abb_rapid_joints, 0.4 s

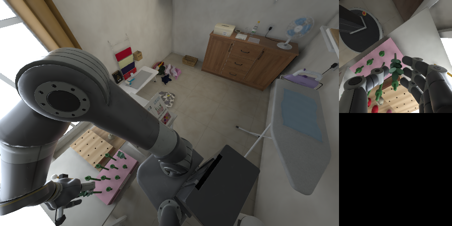R joints -30 25 36 118 -33 49 -3, 283 407 1023, 0 1 -100, 37 93 1, 32, tips 0 -28 175, 30 24 177, 0 27 178, -30 23 177. Torso joints 838. Base. Camera -9 107 1696, 41 -40 -82, -70 -71 0
MoveAbsJ [-30.4,24.5,35.5,118.4,-33.3,49.3,-2.6], vmax, fine, tool0;
g_MoveTo 31.8;
Set_thumb [0.0,-27.6,175.5];
Set_index [30.3,23.7,177.2];
Set_middle [0.0,27.4,177.9];
Set_ring [-30.3,23.4,177.5];
Set_torso [837.7];
Set_base [0.0,0.0,0.0];

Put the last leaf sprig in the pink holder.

MoveAbsJ [-32.4,28.0,33.2,119.0,-35.2,45.1,0.9], vmax, fine, tool0;
g_MoveTo 16.7;
Set_thumb [0.0,-24.2,174.1];
Set_index [30.3,24.0,177.2];
Set_middle [0.0,22.8,176.9];
Set_ring [-30.3,23.5,177.2];
